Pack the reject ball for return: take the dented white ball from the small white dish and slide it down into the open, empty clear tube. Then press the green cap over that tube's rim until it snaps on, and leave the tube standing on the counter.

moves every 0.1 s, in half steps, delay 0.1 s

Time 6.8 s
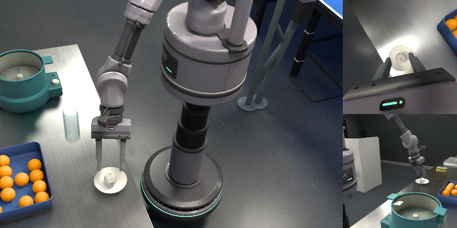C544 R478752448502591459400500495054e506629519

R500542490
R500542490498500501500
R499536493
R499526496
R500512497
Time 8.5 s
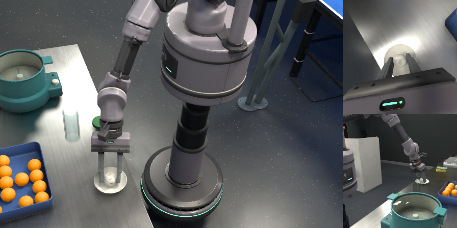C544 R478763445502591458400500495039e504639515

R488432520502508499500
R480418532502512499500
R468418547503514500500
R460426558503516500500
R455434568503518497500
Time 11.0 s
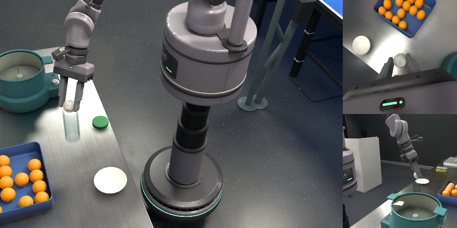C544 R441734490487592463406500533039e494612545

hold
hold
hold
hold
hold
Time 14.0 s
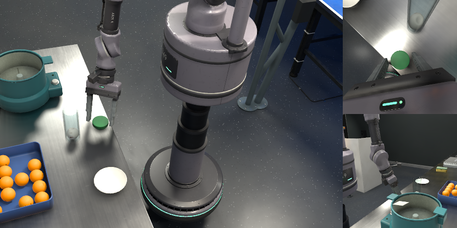C544 R462767510493593463402500520072e483626545

hold
R500500500500500500474
hold
hold
hold
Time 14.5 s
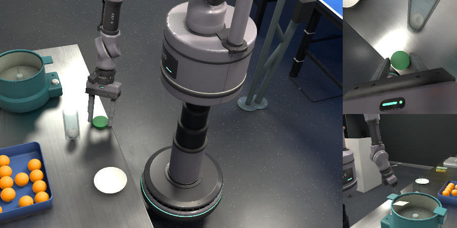C544 R462767510493593463402500520056e483626544

hold
hold
R500478500498500501500
R499452498497500503500
R496426495494500502500
R492410494490500500500
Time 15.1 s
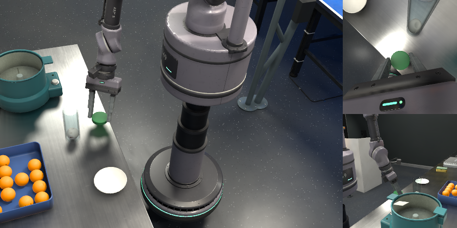C544 R462760509491592461402499520056e485622546

R486400489487500500500
R476400483487500500500
R461408475488500502500
R448420465488498502500
R440450461490498500500
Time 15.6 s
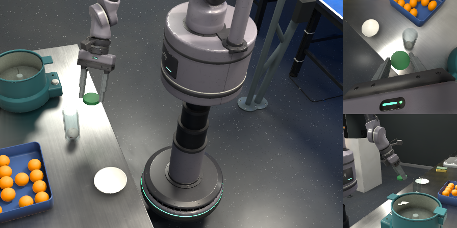C544 R454731503490587451402500520056e496604556

R438480465493500501500
R452498472
R472504482
R488504492
R496500498498500501500
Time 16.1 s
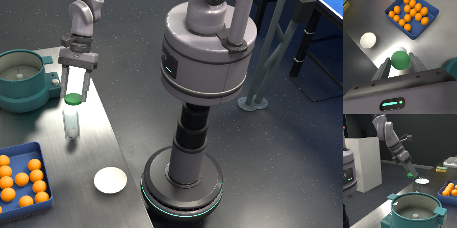C544 R443730497490585448402500520056e492607554

hold
hold
R499510493
R497520484
R494520477500502500500
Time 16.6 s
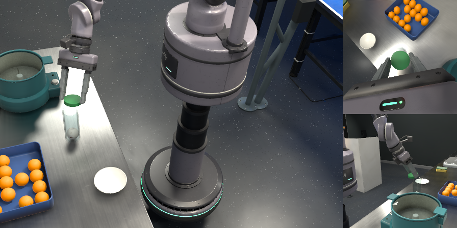C544 R443731496490585448402500520056e492608554

R494516477
R496510480
R498506481
R498506488504500499500
R499506496510500497500
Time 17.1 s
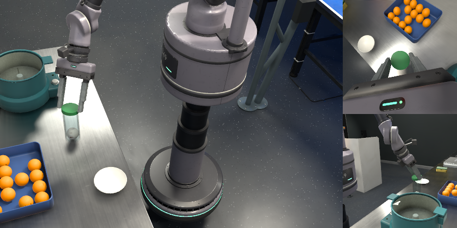C544 R442735490490585448402500521056e490612550

R502508499522500495500
R500510500527500496500
R497506500519500498500
hold
R500500503
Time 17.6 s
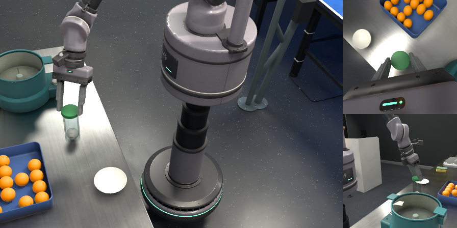C544 R442736490493592463402500520056e491614546

hold
hold
R500506500
R500514500
R500514500
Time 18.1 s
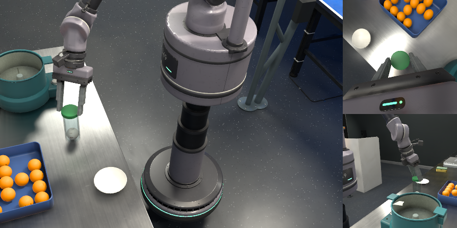C544 R442737490492592463402500520056e491615545

hold
R499510498
R499504498
R500498500
R502494499
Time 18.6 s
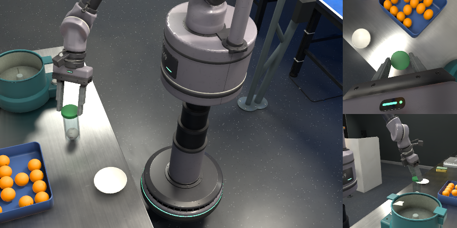C544 R442737490493592463402500520056e491614545

R500492500
hold
R500498500
hold
hold
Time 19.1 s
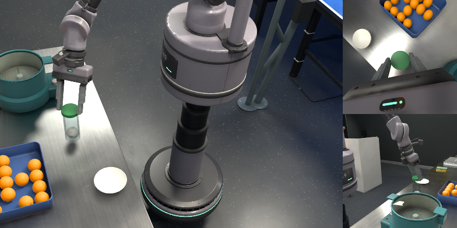C544 R442736490493592463402500520056e491614546

R500504500
R500508500
hold
R500502500500500500515
hold
hold
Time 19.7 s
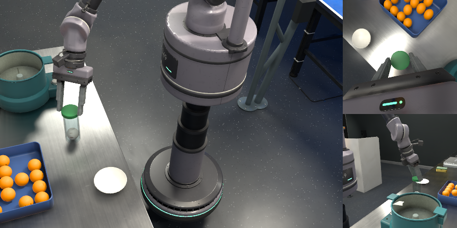C544 R442737490493592463402500520056e491615545

hold
hold
hold
R500498500500500500508
R501478504
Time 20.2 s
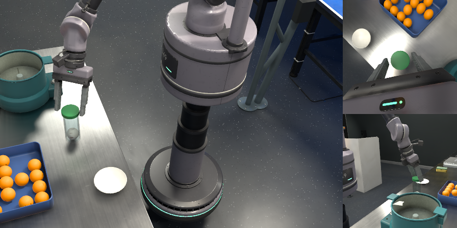C544 R442737490493592463402500520079e491614545

R502452509500500500507
R504426515
R504412517
R503424516
R502448512
